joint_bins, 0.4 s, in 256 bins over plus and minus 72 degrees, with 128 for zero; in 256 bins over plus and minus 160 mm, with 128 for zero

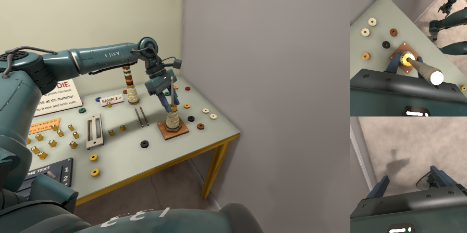R joints 2 20 -130 18 15 3 -122, -32 -373 320, -19 -5 -98, -81 58 13, 110. L joints 94 49 -93 85 -61 79 -69, 501 196 947, -10 -46 -88, -98 22 -1, 42. Torso joints 341. Base. Head 21 42. Camera 107 31 1275, 69 27 -67, 36 -93 0

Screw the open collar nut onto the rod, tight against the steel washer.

128 127 127 127 128 129 129 255 138 142 117 161 97 97 221 98 128 128 128 128 128 128
